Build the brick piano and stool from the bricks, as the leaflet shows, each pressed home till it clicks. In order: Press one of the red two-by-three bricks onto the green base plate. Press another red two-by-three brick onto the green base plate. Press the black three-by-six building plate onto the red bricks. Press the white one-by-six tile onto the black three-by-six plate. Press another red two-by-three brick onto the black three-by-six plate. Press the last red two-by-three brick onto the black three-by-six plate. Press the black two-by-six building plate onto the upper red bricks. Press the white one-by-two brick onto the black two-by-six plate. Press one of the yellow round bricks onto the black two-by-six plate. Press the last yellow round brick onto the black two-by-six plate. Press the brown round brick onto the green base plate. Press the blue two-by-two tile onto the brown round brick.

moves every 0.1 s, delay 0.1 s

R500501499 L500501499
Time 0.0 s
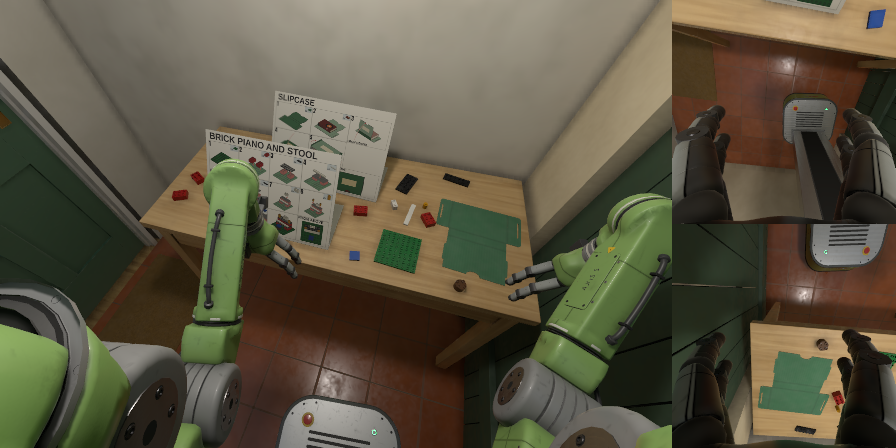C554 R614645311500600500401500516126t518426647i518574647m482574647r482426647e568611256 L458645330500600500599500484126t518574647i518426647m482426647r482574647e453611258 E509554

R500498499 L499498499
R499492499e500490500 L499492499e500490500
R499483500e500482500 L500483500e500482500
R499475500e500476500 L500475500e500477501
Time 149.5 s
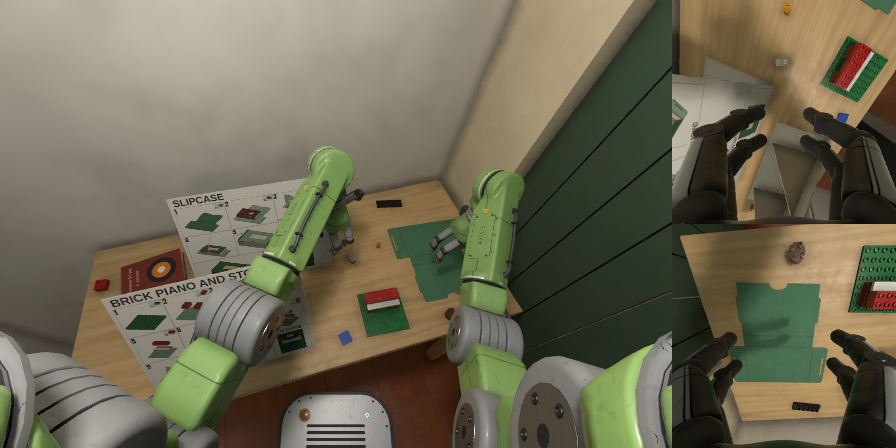C555 R583675351500600500402500482104t518440647i518560646m482560647r482440647e560625279 L495659351501600501557500418042t519528646i518471647m482472646r482528646e465603280 E500555

R488509517501519500500e499501506 L449481507499488501500e484494503
R488509517501519500500 L449481505499488501500
R488508517500519500500 L449480503500488501500
R488507517500519500500 L449480500500487501500
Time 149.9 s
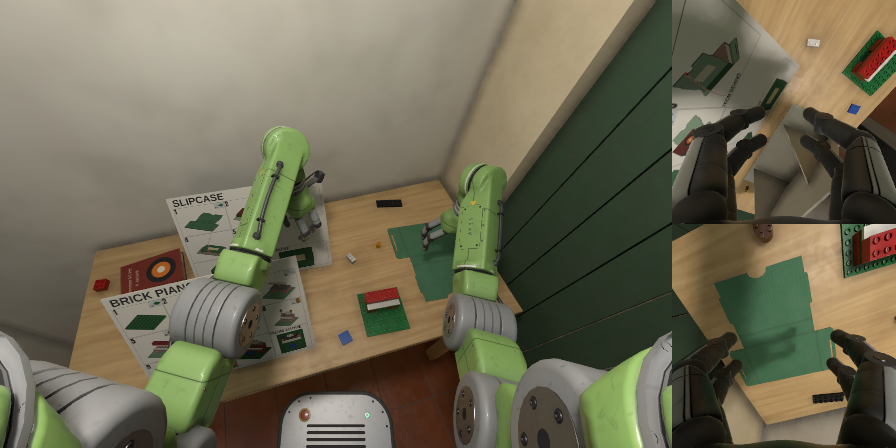C555 R579678358500600500400500510104t518440647i518560646m482560647r482440647e560625284 L474650355501600500570500429042t519528646i518471647m482472646r482528646e458600280 E500555

R489508517501519500500 L449481498500488500500
R489508517501520500500 L452482496500489500500
R489508515501519500500 L456483495499489501500
R493505509501512500500 L462486493499491501500
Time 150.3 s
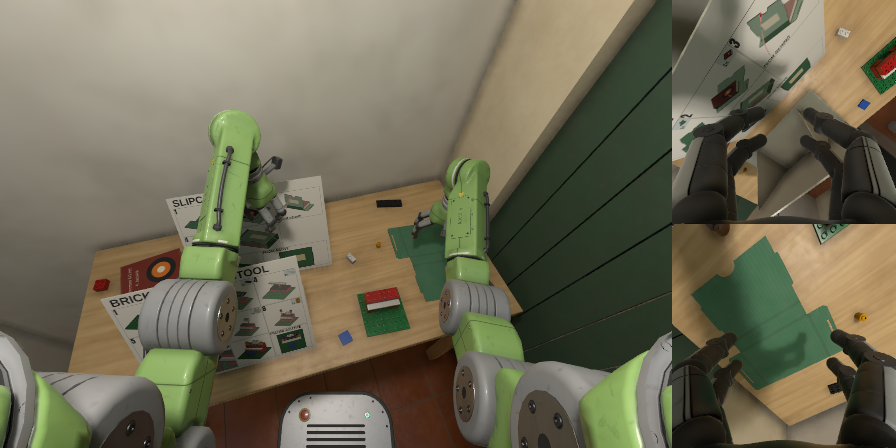C555 R574681366500600499407500537104t518440647i518560646m482560647r482440647e559623291 L453642355501600501581500442042t519528646i518471647m482472646r482528646e451595279 E500555

L470489494500493501500
L483494495500496501500
L494498497
hold
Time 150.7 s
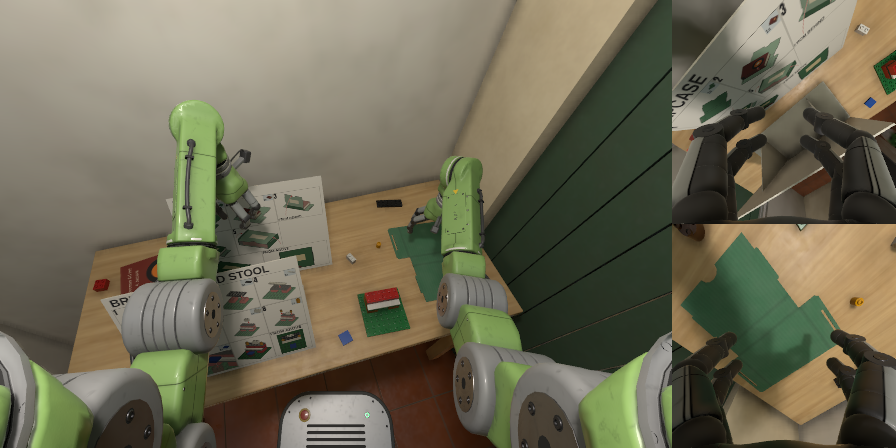C555 R572682368500600500412500547104t518440647i518560646m482560647r482440647e558623293 L441637353500600500587500451042t519528646i518471647m482472646r482528646e447595278 E500555

hold
hold
L500500499
B501498503
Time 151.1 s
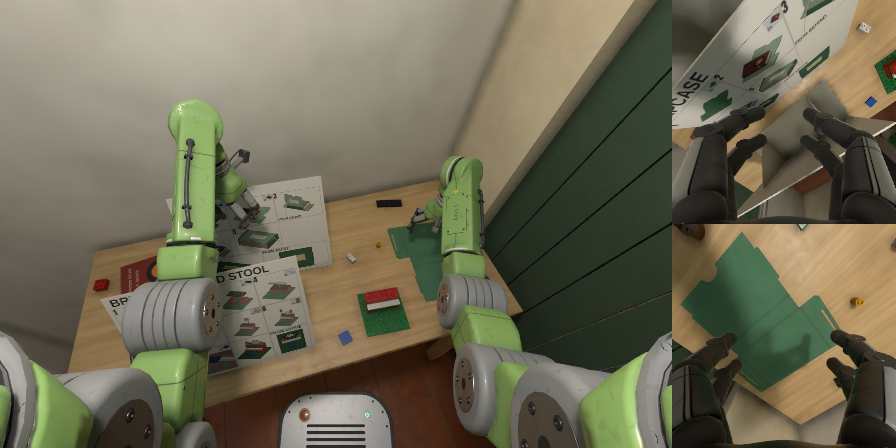C555 R572682368500600500411500547104t518440647i518560646m482560647r482440647e558623292 L440637353500600500587500451042t519528646i518471647m482472646r482528646e447595278 E500555

B502490510
B505480522
B508469534
B511459545
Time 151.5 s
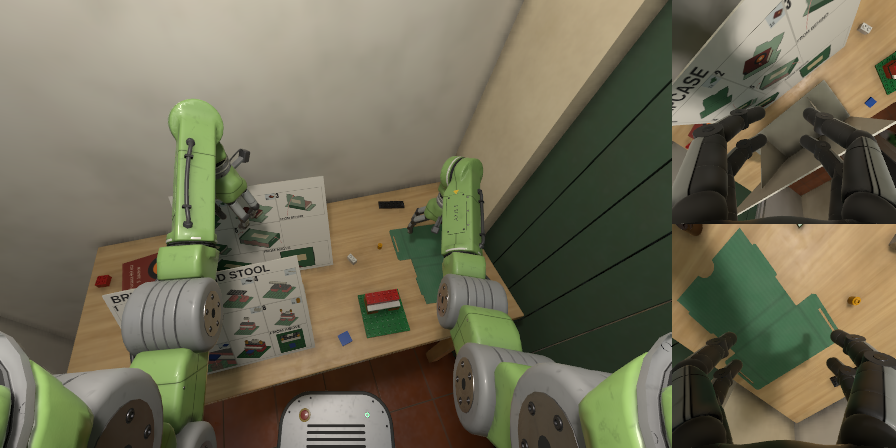C555 R573682369500600500411500547104t518440647i518560646m482560647r482440647e560623293 L441637353500600500587500451042t519528646i518471647m482472646r482528646e449595279 E500555

B513450553
R502502500 B515445560
B516442565
B517439568
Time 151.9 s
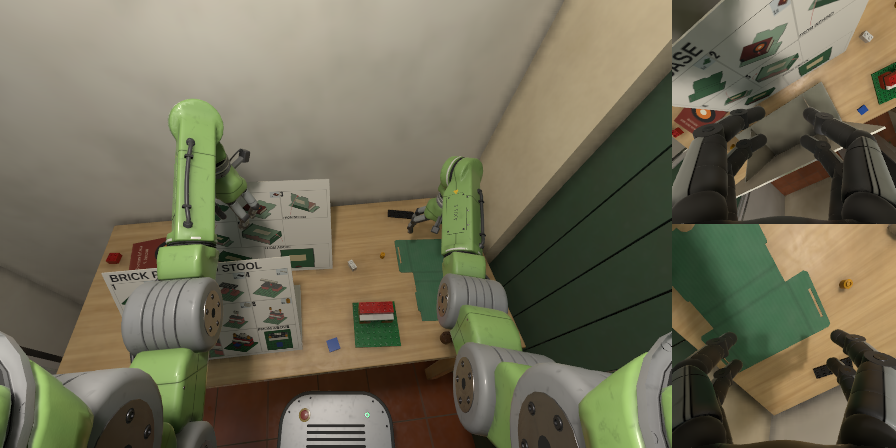C555 R572682369500600500411500546104t518440647i518560646m482560647r482440647e558623293 L441637353500600500587500451042t519528646i518471647m482472646r482528646e447595279 E500555

B517439567
B517441565
B516446561
B514451554
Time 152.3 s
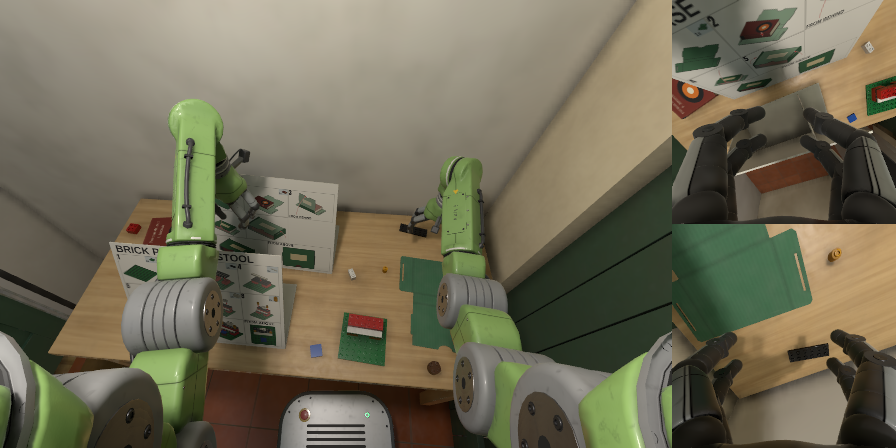C555 R572682369500600500411500546104t518440647i518560646m482560647r482440647e558623293 L440637353500600500587500451042t519528646i518471647m482472646r482528646e447595279 E500555

B511459545
B508468535
B505479523
B502490511
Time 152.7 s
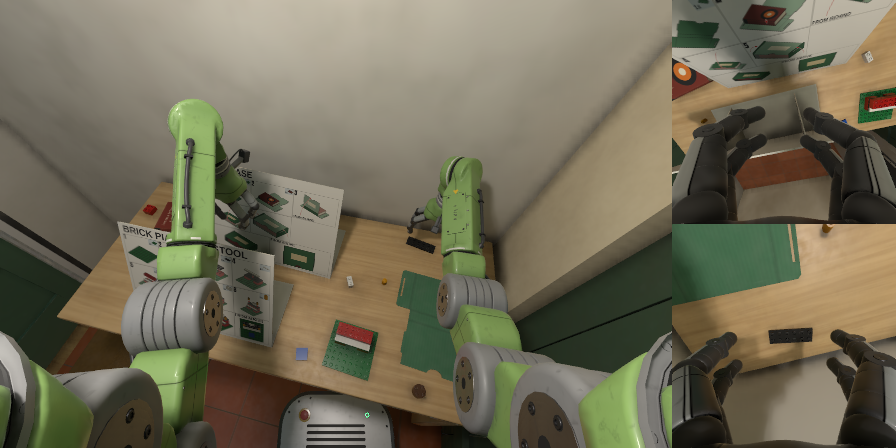C555 R572683368500600500411500546104t518440647i518560646m482560647r482440647e557623292 L440637353499600500587501451042t519528646i518471647m482472646r482528646e446595278 E500555

hold
hold
hold
hold
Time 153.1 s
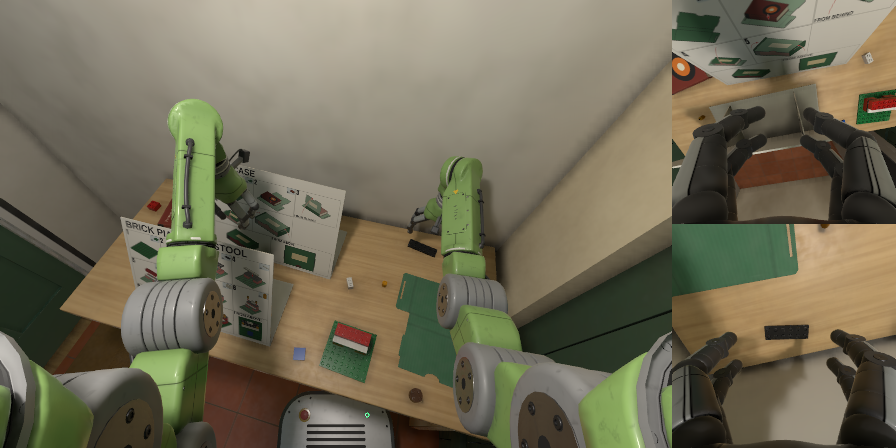C555 R572682368500600500411500546104t518440647i518560646m482560647r482440647e558623293 L441637353500600500587500451042t519528646i518471647m482472646r482528646e447595279 E500555

hold
hold
hold
hold
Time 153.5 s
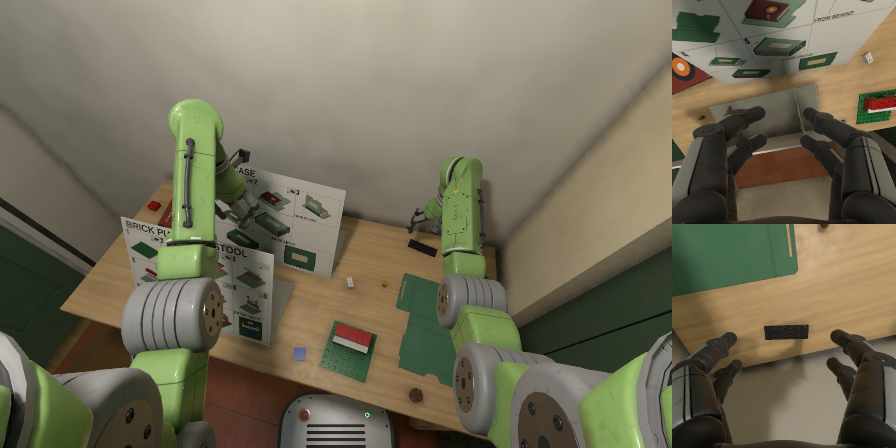C555 R572682368500600500411500546104t518440647i518560646m482560647r482440647e558623292 L440637353500600500587500451042t519528646i518471647m482472646r482528646e447595279 E500555

R498510500
R498520501
R498525501
R499523500
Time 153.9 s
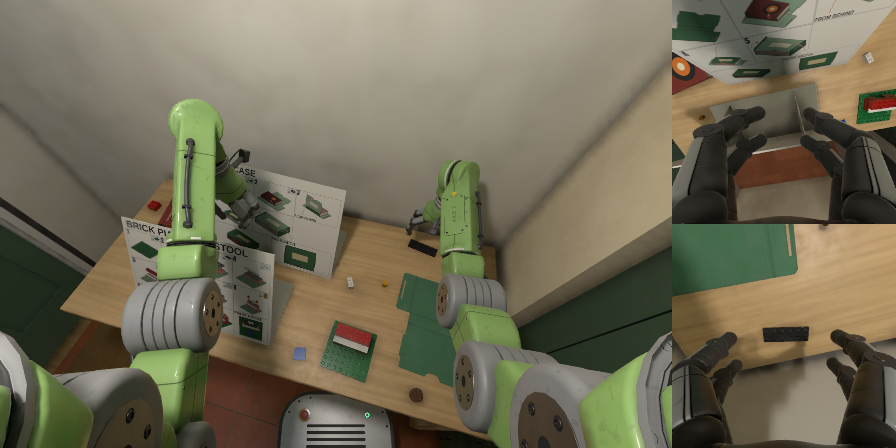C555 R572686369500600500411500546104t518440647i518560646m482560647r482440647e558623293 L441637353500600500587500451042t519528646i518471647m482472646r482528646e447595279 E500555

R500519499
R500514499
R500507499
hold
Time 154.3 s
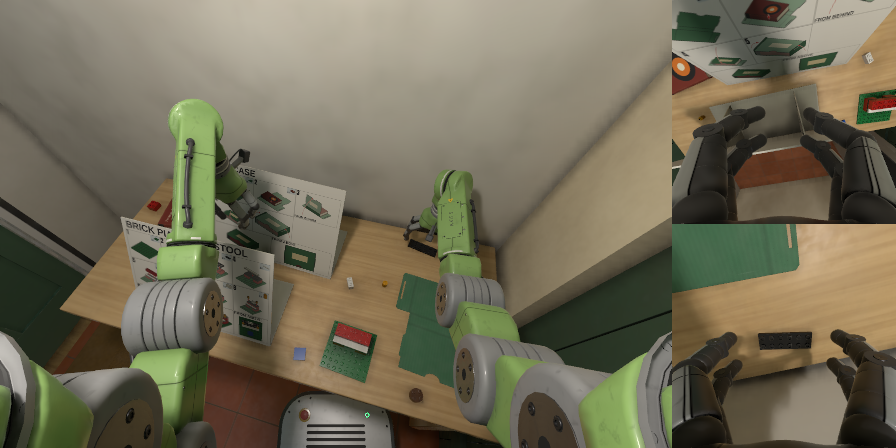C555 R572694369500600500411500546104t518440647i518560646m482560647r482440647e558624294 L441637353500600500587500451042t519528646i518471647m482472646r482528646e447595279 E500555

hold
hold
R500509501500499500500
R500518502
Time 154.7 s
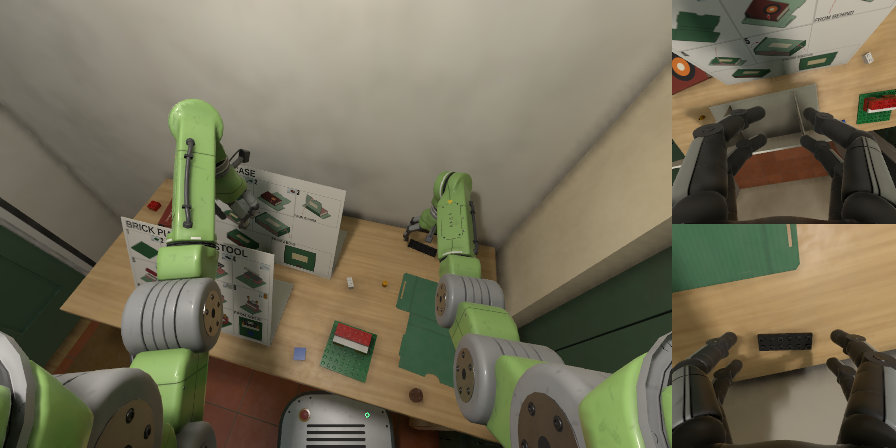C555 R572695369500600500411500546104t518440647i518560646m482560647r482440647e558624293 L441637353500600500587500451042t519528646i518471647m482472646r482528646e447595279 E500555

R499521501
R499518500
R500515499
R500513499
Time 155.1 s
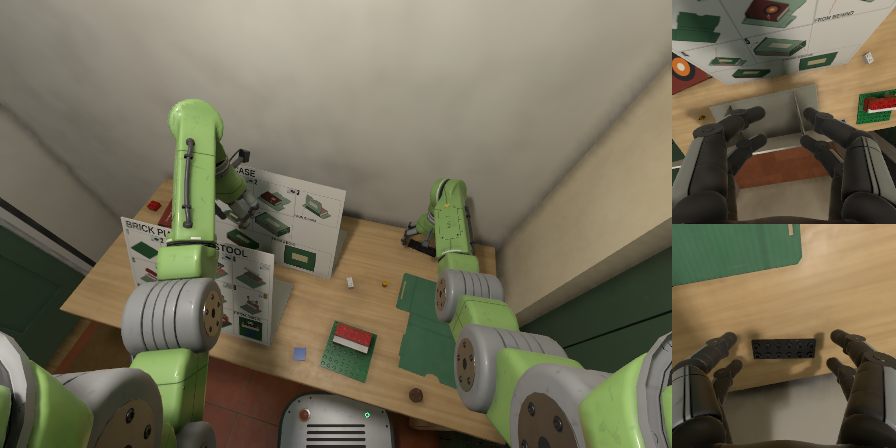C555 R571703370500600500411500546104t518440647i518560646m482560647r482440647e558624295 L441637353500600500587500451042t519528646i518471647m482472646r482528646e447595278 E500555

R500514499
R500514499
R500512499
R500508499
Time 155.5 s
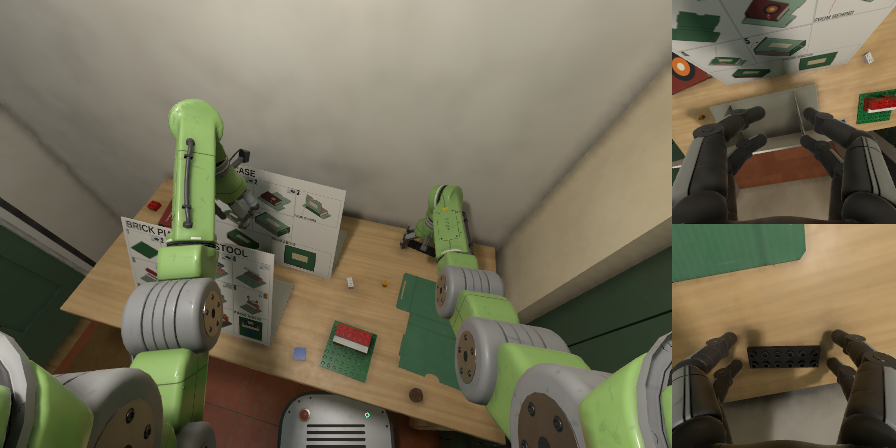C555 R571708370500600500411500546104t518440647i518560646m482560647r482440647e559623297 L441637353500600500587500451042t519528646i518471647m482472646r482528646e447595279 E500555

R500504499
R500502499
hold
hold
Rt500504500i500496500m500497500r500503500
